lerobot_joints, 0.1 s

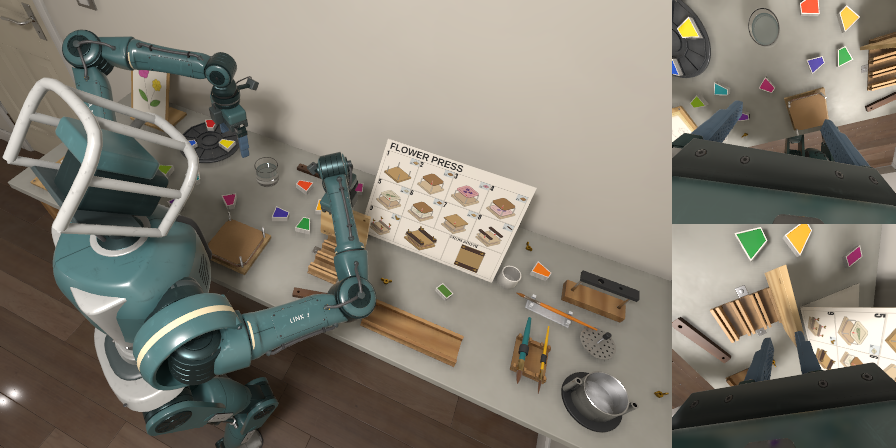R joints 77 12 -65 85 62 -102 -51, 531 -14 180, 25 5 -97, 88 41 25, 31. L joints -22 126 37 115 125 -85 42, 372 284 289, 0 0 -100, 0 -100 0, 110. Torso joints 413. Base. Camera 62 -576 1046, 39 49 -78, 82 -58 4
{"right_j1.pos": 77.4, "right_j2.pos": 12.1, "right_j3.pos": -64.6, "right_j4.pos": 84.9, "right_j5.pos": 62.0, "right_j6.pos": -102.2, "right_j7.pos": -51.1, "right_grip.pos": 28, "left_j1.pos": -21.8, "left_j2.pos": 126.5, "left_j3.pos": 37.4, "left_j4.pos": 114.6, "left_j5.pos": 124.6, "left_j6.pos": -85.0, "left_j7.pos": 41.8, "left_grip.pos": 100, "t1.pos": 412.8, "forward.pos": 0.0, "left.pos": 0.0, "turn_left.pos": 0.0}

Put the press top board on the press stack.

{"right_j1.pos": 84.0, "right_j2.pos": 6.3, "right_j3.pos": -68.7, "right_j4.pos": 68.4, "right_j5.pos": 74.2, "right_j6.pos": -105.3, "right_j7.pos": -60.6, "right_grip.pos": 28, "left_j1.pos": -21.7, "left_j2.pos": 126.5, "left_j3.pos": 37.4, "left_j4.pos": 114.5, "left_j5.pos": 124.8, "left_j6.pos": -85.1, "left_j7.pos": 41.8, "left_grip.pos": 100, "t1.pos": 412.0, "forward.pos": -0.1, "left.pos": -0.1, "turn_left.pos": 0.0}
